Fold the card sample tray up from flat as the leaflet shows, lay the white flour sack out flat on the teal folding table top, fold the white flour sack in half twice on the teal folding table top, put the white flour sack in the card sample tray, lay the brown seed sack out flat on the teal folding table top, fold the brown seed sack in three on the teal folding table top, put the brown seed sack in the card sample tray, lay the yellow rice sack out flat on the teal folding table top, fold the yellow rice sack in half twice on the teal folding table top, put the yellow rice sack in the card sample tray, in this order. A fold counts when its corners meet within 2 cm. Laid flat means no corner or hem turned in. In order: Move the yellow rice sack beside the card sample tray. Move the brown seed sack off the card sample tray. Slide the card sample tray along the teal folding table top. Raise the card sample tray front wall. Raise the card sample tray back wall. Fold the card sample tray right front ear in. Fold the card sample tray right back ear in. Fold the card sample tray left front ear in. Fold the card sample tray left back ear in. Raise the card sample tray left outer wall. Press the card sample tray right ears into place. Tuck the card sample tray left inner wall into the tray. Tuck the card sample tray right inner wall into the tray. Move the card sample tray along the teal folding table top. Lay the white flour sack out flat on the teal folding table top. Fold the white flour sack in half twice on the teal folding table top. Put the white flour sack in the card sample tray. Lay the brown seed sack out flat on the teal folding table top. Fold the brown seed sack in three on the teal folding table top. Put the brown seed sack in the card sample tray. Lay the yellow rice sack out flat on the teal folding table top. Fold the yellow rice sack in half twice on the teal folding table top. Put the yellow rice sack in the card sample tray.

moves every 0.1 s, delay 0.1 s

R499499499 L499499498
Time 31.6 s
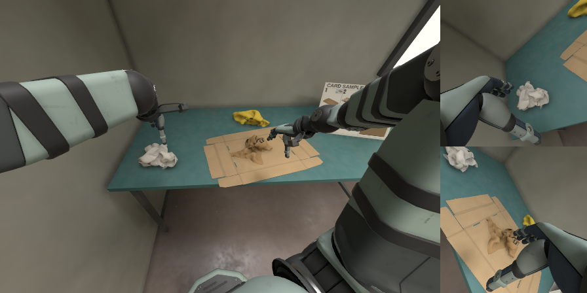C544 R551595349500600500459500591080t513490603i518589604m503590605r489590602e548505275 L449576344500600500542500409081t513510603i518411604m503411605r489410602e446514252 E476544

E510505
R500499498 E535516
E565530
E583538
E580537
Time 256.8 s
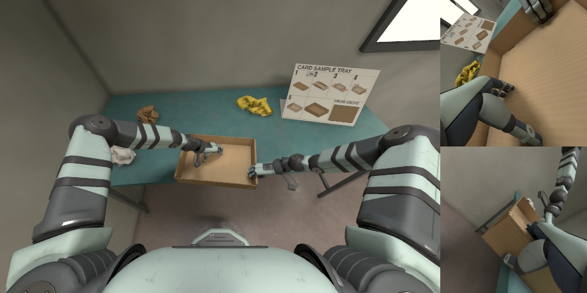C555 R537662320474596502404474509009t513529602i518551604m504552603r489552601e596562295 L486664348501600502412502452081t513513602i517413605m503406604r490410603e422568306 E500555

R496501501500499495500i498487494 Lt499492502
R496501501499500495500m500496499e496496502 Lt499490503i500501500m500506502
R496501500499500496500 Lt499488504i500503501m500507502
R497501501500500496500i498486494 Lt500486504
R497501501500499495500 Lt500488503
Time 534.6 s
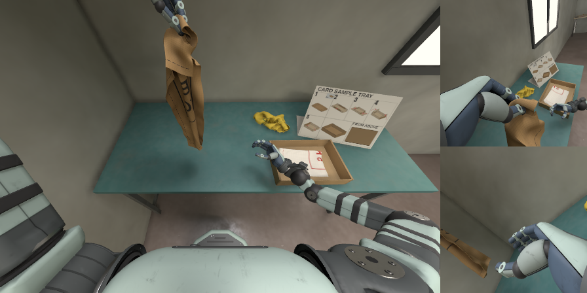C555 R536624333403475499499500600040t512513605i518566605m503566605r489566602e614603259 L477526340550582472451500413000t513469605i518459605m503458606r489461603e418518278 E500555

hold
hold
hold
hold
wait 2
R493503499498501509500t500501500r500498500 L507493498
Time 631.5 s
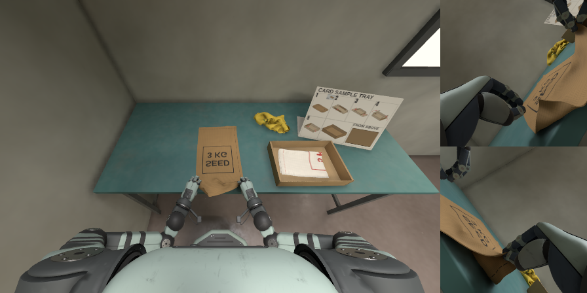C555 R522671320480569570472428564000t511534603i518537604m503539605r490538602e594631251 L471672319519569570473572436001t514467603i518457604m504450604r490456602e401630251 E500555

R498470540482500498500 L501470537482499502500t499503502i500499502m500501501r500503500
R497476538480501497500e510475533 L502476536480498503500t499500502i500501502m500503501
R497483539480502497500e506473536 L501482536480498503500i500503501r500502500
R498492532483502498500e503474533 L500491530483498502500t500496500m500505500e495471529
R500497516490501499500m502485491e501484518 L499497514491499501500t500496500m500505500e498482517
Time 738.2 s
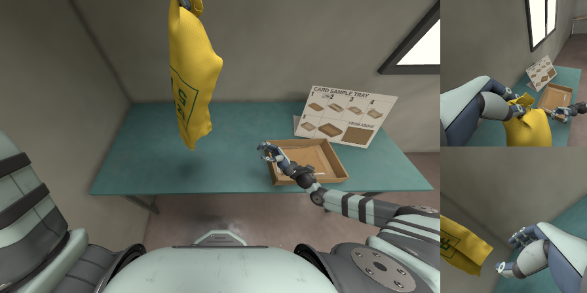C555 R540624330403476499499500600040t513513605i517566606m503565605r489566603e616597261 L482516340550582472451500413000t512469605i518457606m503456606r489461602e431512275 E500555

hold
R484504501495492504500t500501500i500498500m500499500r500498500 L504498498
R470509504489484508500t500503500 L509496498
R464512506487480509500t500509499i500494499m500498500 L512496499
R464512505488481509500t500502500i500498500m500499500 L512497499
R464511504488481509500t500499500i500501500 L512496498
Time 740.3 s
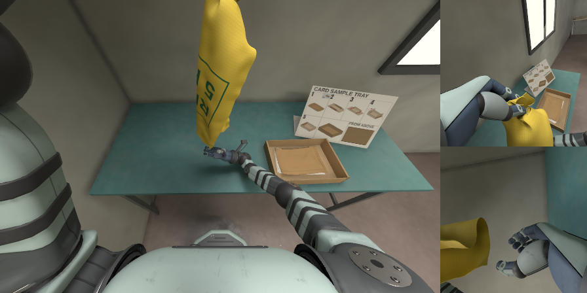C555 R489633338456420459413528540036t513515605i517564606m503564605r489564603e556625287 L499511340550582472451500413000t512469605i518457606m503456606r489461602e446511276 E500555

hold
R500498499
hold
hold
hold
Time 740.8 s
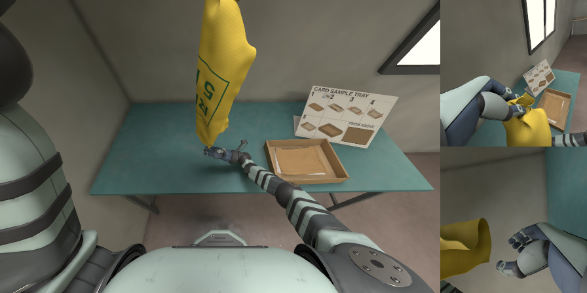C555 R489633338455420459413528540036t513515605i517564606m503564605r489564603e556625287 L500511340550582472451500413000t512469605i518457606m503456606r489461602e447511276 E500555

R500499498
hold
hold
hold
hold
hold
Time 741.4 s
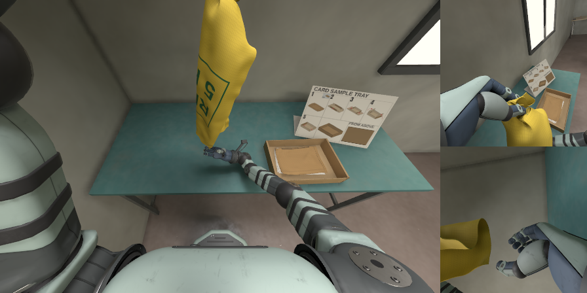C555 R489633338455420459413528540036t513515605i517564606m503564605r489564603e556625287 L500511340550582472451500413000t512469605i518457606m503456606r489461602e446511276 E500555

hold
hold
hold
hold
hold
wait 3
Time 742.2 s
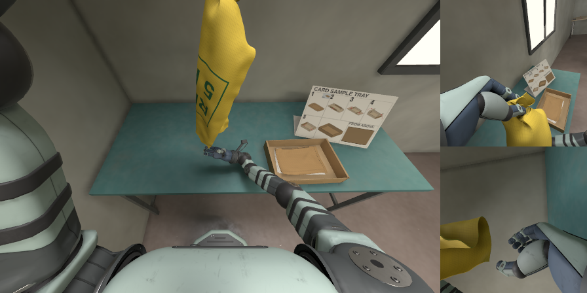C555 R489633338455420459413528540036t513515605i517564606m503564605r489564603e556625287 L500511340550582472451500413000t512469605i518457606m503456606r489461602e446511276 E500555

hold
hold
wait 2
L501500497504505504500
L501499496509511508500
L502499495510513509500
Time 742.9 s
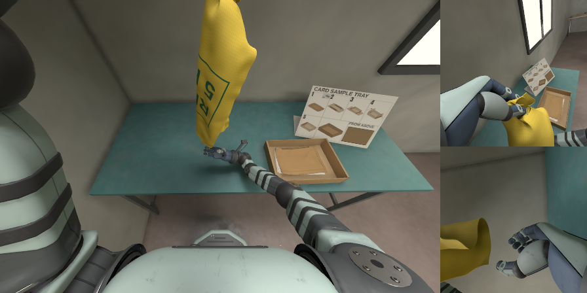C555 R489633338455420459413528540036t513515605i517564606m503564605r489564603e556625287 L500511340545585473446502416000t512469605i518457606m503456606r489461602e448511276 E500555

L502499495510513510500
L501499496510513510500
L501499495510513509500
L501500495510513509500
L501500495510514509500
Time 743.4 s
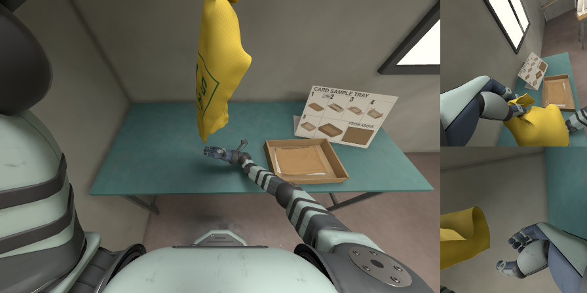C555 R489633338455420459413528540036t513515605i517564606m503564605r489564603e556625287 L500511338523596482426505432000t513469606i518457606m503457606r489461602e452510275 E500555

L501499495510513509500
L501499495510513509500
L501500494511513509500
L501500495511513508500
L500500494511514505500
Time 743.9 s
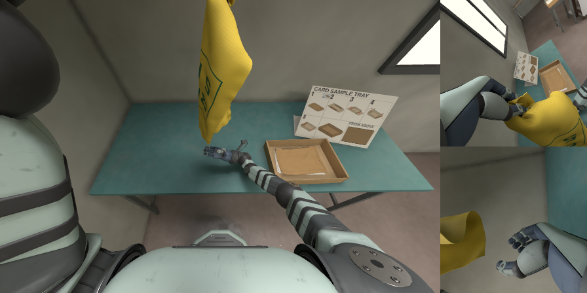C555 R489633338455420459413528540036t513515605i517564606m503564605r489564603e556625286 L500511337502600499411502454000t513469606i518457606m503457606r489461602e455510273 E500555

L499500494511515503500
L498499494511516501500
L499500495511516501500
L499500495511515501500
L500500494511515501500
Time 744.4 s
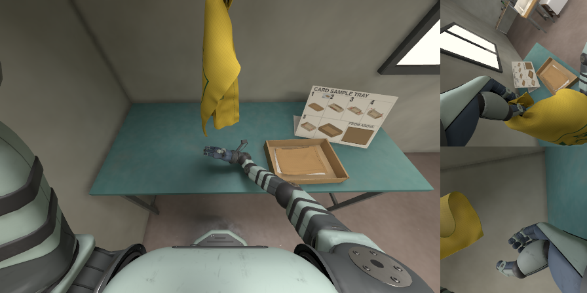C555 R489633338455420459413528540036t513515605i517564606m503564605r489564603e556625287 L500511336500598519402503482000t513469605i518457606m503457606r489461602e449507270 E500555

L500500494511516501500
L499500494511516502500
L499500494511515502500
L499500495510514501500
L500500496506509500500
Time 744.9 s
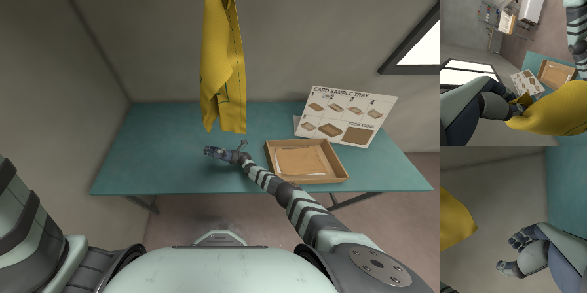C555 R489633338455420459413528540036t513515605i517564606m503564605r489564603e556625287 L500511335505592539401501511000t513469605i518456606m503457606r489461602e442505267 E500555

L500500498
hold
hold
hold
hold
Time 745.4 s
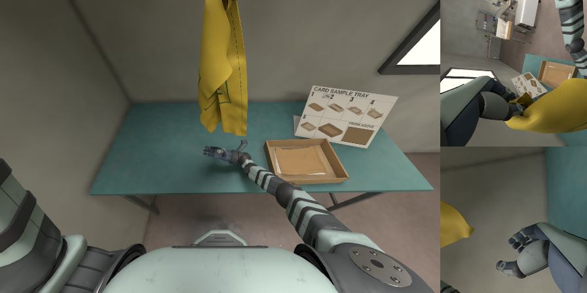C555 R489633338455420459413528540036t513515605i517564606m503564605r489564603e556625287 L500511334507591542401500516000t513469605i518456606m503457606r489461602e440505266 E500555

hold
hold
hold
hold
hold
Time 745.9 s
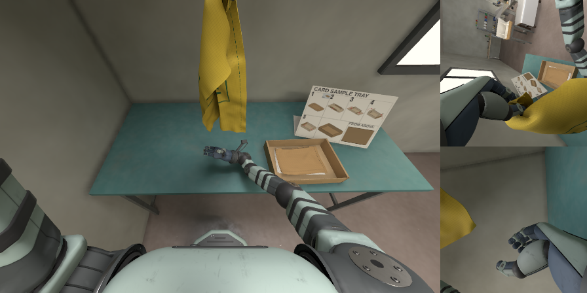C555 R489633338455420459413528540036t513515605i517564606m503564605r489564603e556625287 L500511335507591542401501516000t513469605i518456606m503457606r489461602e440505267 E500555

hold
hold
hold
hold
hold
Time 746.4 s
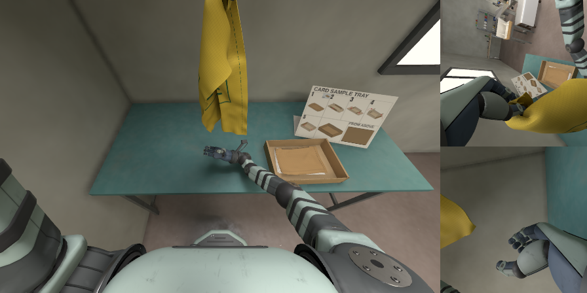C555 R489633338455420459413528540036t513515605i517564606m503564605r489564603e556625287 L500511334507591542401501516000t513469605i518456606m503457606r489461602e440505267 E500555

hold
hold
hold
hold
hold
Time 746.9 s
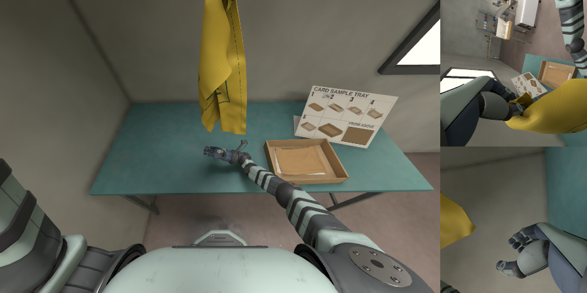C555 R489633338455420459413528540036t513515605i517564606m503564605r489564603e556625287 L500511334507591542401500516000t513469605i518456606m503457606r489461602e440505267 E500555

hold
hold
hold
R499491508495500504500
R497483518490500508500
R496480521488500510500
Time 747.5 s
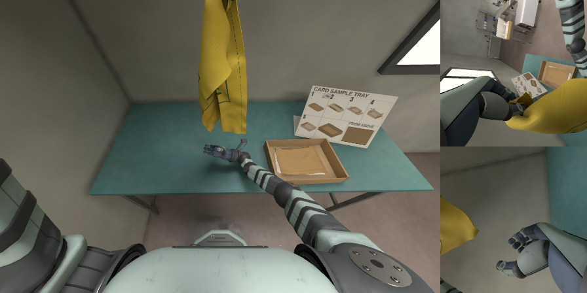C555 R489630341459417463412527538036t513515605i517564606m503564605r489564603e555625287 L500511334507591542401500516000t513469605i518456606m503457606r489461602e440505267 E500555

R496480520489501509500
R497480516491501507500
R499480511494500505500
R500480505
R501480502
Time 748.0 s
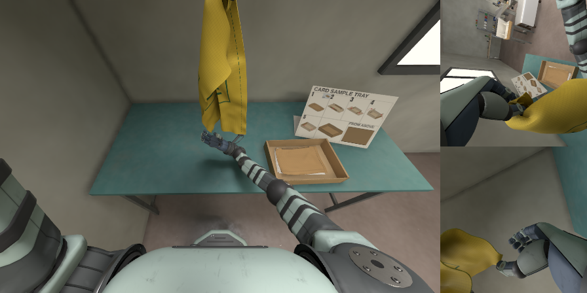C555 R488620350470407478409521535036t513515605i517564606m503564605r489564603e548624288 L500511334507591542401501516000t513469605i518456606m503457606r489461602e440505266 E500555

R501481500
R500483500
R500489500
R500495499
hold
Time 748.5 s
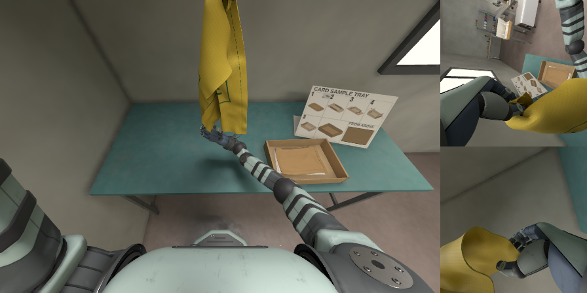C555 R488612352470407478409521535036t513515605i517564606m503564605r489564603e554623289 L500511334507591542401501516000t513469605i518456606m503457606r489461602e440505266 E500555

hold
L500499498
hold
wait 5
Rt500502500i500497500m500498500r500497500
Rt500505500i500494500m500495500r500494500
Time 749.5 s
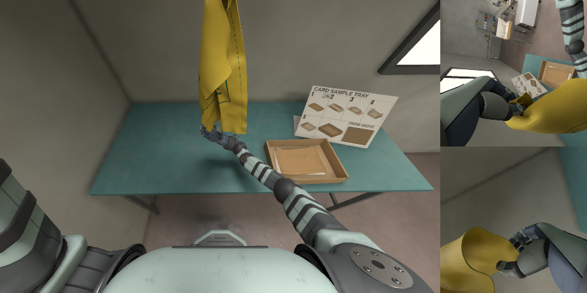C555 R488612352470407478409521535036t513515605i517564606m503564605r489564603e554623289 L500511334507591542401501516000t513469605i518456606m503457606r489461602e440505266 E500555

R500498498
Rt500505500i500494500m500495500r500494500
Rt500504500i500494500m500495500r500494500
Rt500504500i500494500m500495500r500494500
Rt500504500i500494500m500495500r500494499
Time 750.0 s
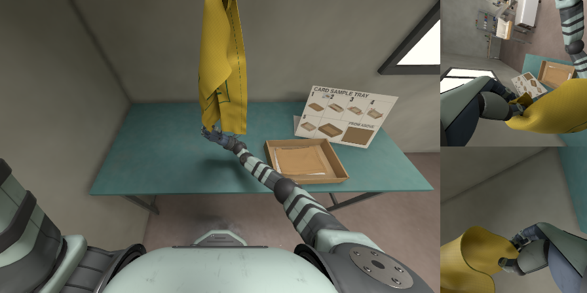C555 R488612351470407478409521535021t513522605i517555606m504556605r489555603e555623289 L500511334507591542401500516000t513469605i518456606m503457606r489461602e440505266 E500555

Rt500504500i500494500m500495500r500494499
Rt499505500i500494500m500495500r500494500
Rt499505500i500493500m500495500r500495500
Rt500505500i500493500m500495500r500495500
Rt500505500m500495500r500495500
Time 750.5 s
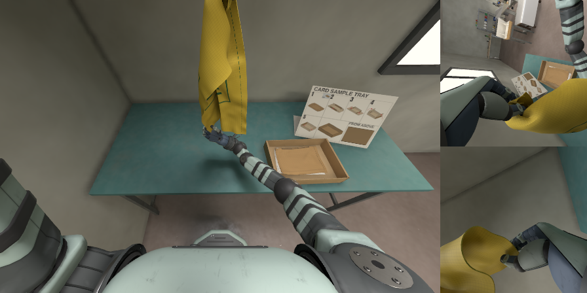C555 R488612351470407478409521535006t512528605i517546606m504549605r489546602e555623289 L500511334507591542401501516000t513469605i518456606m503457606r489461602e440505266 E500555

Rt500505500m500495500
Rt500506500i500497499m500495500r500496500
R500498499t500507500i500496499m500495500r500495500
Rm500495500
Rt501514495i500491497m500497498
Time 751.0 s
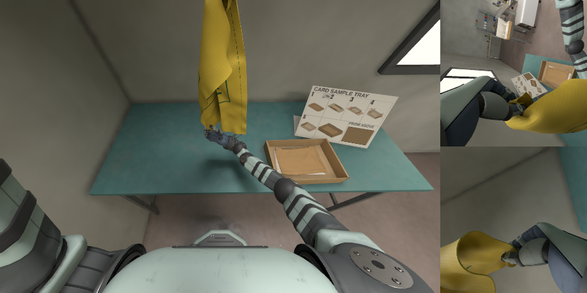C555 R488612352470407478409521535000t512531606i518542606m503542606r489539603e555623289 L500511334507591542401501516000t513469605i518456606m503457606r489461602e440505266 E500555

Rt504531485i498481491m501492495
Rt507546472i496473484m501486492
Rt507547468i495472482m501486491
hold
Rm501488492
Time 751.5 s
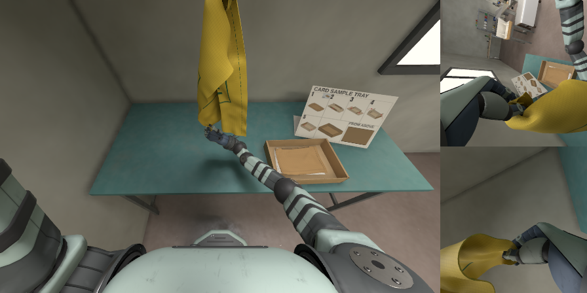C555 R488612352470407478409521535000t512535605i518542606m504538604r489538602e555623289 L500511334507591542401501516000t513469605i518456606m503457606r489461602e440505266 E500555

hold
hold
hold
hold
hold
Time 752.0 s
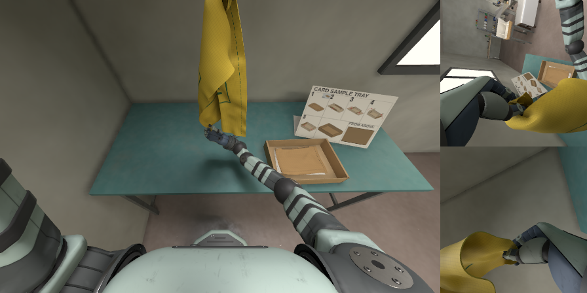C555 R488612352470407478409521535000t512535605i518542606m503538604r489538602e555623289 L500511334507591542401501516000t513469605i518456606m503457606r489461602e440505266 E500555

hold
hold
hold
hold
hold
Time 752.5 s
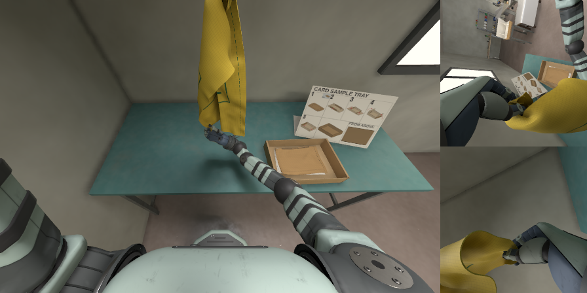C555 R488612352470407478409521535000t512535605i518542606m503538604r489538602e555623289 L500511334507591542401501516000t513469605i518456606m503457606r489461602e440505266 E500555

R508498498503503498500 L478507498497495501500
R516497498505507496500 L456514497494491501500
R519497499507508495500 L447515496493489500500t507455469
R519496498507508494500 L448515496493489500500
R521494497507508494500 L452517497493489501500
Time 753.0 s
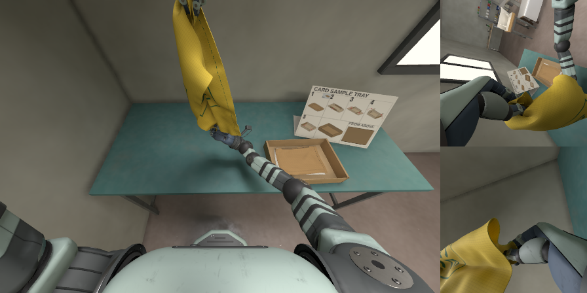C555 R494611352462411474414523546000t512536605i518542606m503538604r489538602e562623289 L482517333502594534400501503000t513469605i518456606m503457606r489461602e430505261 E500555

R523493496508507494500 L459518499492488500500
R526490495510508487500 L470520501491482494500
R528487492513510480500 L479523502490475489500
R531484489514511476500 L487525502490472486500
R532483487514512475500 L492525502490471485500
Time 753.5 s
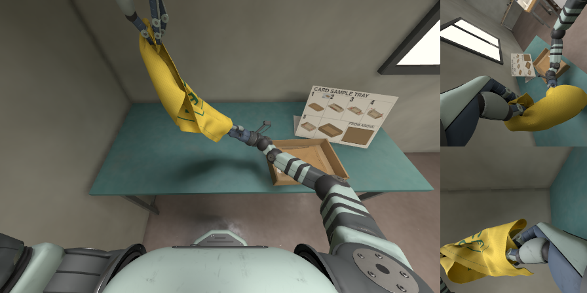C555 R507606349437430466430532564000t512536605i518542606m503538604r489538602e585613288 L464529333504598518406510468000t513469605i518456606m503457606r489461602e415507254 E500555

R533482487515512474500 L494526503490470484500
R532481486515511474500e543450476 L494527503490471484500e471520503
R530480487515511474500 L493528503490471484500e470526509
R527479487515511474500 L493529504490471484500e472529511
R523476488515511474500 L494531504490471484500e476529512
